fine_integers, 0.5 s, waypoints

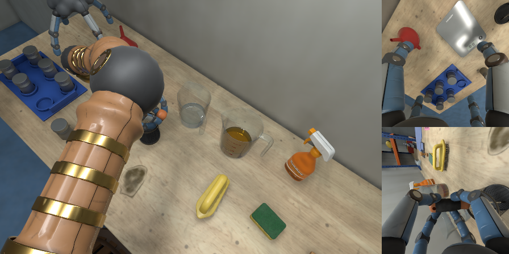R 632 62 161, 26 -82 -52, 57 56 -60, 39, tips 0 -28 178, 31 0 178, 0 30 178, -29 0 179. L 676 440 245, 0 0 -100, 0 -100 0, 195, tips 0 110 179, 110 0 179, 0 -110 179, -110 0 179. Camera 358 -271 823, 41 30 -86, 64 -77 4
63184,6189,16084,5733,22904,-11326,3897,0,-2815,17780,3068,-6,17847,-48,3043,17847,-2904,49,17859,67638,44021,24464,-31411,13,34,19540,0,10976,17883,10982,0,17879,-1,-10980,17880,-10983,1,17879

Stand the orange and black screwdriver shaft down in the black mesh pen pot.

63051,6402,15267,5687,23008,-11229,2411,0,-1163,16928,318,499,16347,452,293,16347,-156,-396,16260,67614,44016,24506,-31404,11,17,19540,0,10975,17883,10982,0,17879,-2,-10982,17879,-10983,1,17879
